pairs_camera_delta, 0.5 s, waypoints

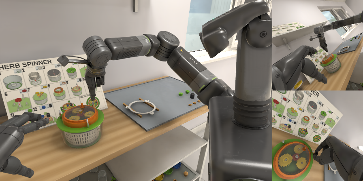R -173 20 703, -1 92 40, -36 -38 85, 2, tips 15 33 124, 16 56 126, 6 45 63, -10 43 56, -22 42 51. L -231 129 409, 10 29 95, -12 95 -27, 96, tips 15 12 123, 21 -106 124, 4 -106 125, -13 -107 122, -28 -104 102. Base. Camera 467, 2 -91 -40

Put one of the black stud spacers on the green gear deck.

R: position x=-105 y=+22 z=-50 rotation rx=+0.1 ry=+6.1 rz=+3.2 grip=-2 thumb thumb_x=+2 thumb_y=+15 thumb_z=-5 index index_x=+3 index_y=-14 index_z=-5 middle middle_x=+0 middle_y=+0 middle_z=+0 ring ring_x=+0 ring_y=+0 ring_z=+0 little little_x=+1 little_y=+0 little_z=+0 | L: position x=+0 y=+0 z=-1 rotation rx=+0.1 ry=+0.0 rz=+0.0 | base forward=+0 left=+0 turn_left=+0.0
